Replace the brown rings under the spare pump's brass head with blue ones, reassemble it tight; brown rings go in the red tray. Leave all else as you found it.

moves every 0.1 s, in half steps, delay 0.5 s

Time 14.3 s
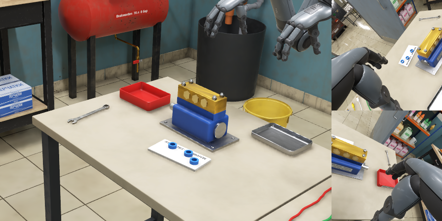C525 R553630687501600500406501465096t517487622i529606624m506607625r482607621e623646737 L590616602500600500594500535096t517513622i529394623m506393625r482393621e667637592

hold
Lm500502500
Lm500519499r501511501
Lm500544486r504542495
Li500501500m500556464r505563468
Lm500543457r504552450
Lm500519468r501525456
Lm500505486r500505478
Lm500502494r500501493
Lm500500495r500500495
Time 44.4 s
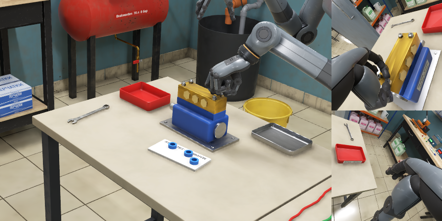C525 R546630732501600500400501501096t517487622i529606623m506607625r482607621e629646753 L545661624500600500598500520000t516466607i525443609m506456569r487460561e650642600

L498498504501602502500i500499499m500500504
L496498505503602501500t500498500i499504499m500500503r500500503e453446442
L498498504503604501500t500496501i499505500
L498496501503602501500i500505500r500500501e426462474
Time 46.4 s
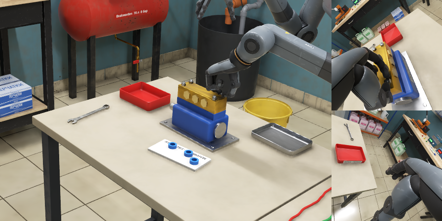C525 R547630732501600500400501501096t517487622i529606623m506607625r482607621e630646753 L545661625501600500587499450001t515467608i525443609m506456569r487460561e647629582

Lt500504500i500497500
Lt501504500i501494500m500500501r500500501
Lt501502500m500500503r500500503
Lm500500504r500500504
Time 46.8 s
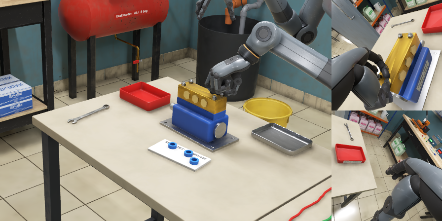C525 R546630732501600500400501501096t517487622i529606623m506607625r482607621e630646753 L545661624500600500598500521001t515467607i525442610m506456568r487460561e650641598

L498500501500506500500t501500500i500500499m500500504r500500504
L497500499500542500500m500500503
L497500499500580500500
L499500498500598500500m500500501
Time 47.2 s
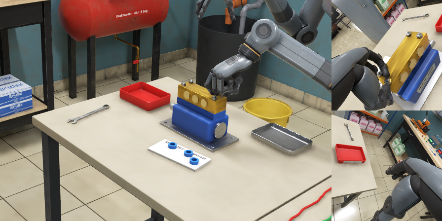C525 R546630732501600500400501501096t517487622i529606623m506607625r482607621e630646753 L546661624500600500595500531007t515471607i525439609m506456569r487460562e649642601

L498500501500602500500
L498498504501602502500
L498498504503602501500t501498500i500502500e454444444
L497498502502602499500t501495500i500505500
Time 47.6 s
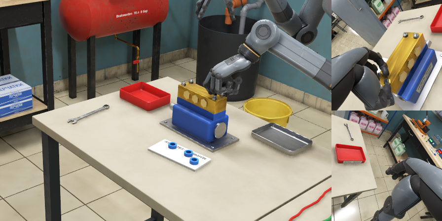C525 R546630732501600500400501501096t517487622i529606623m506607625r482607621e630646753 L545661625500600500598500518009t517471607i526436609m506456574r487460566e650640598

L498498501502604499500t500496500
L499498503503602501500t500497500i500505500e420474495
L500498504503594501500t500503500i500505500
L499496503502560499500
